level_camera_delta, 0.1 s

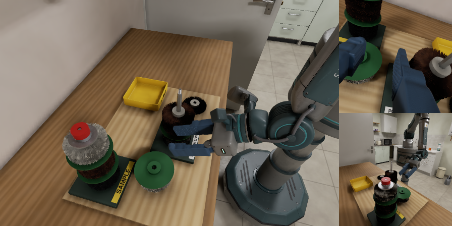R 30 413 308, -84 47 27, 29 -2 96, 43. Camera 1443, 1 74 67, 100 -1 0

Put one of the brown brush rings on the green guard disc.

R527480540500498500500
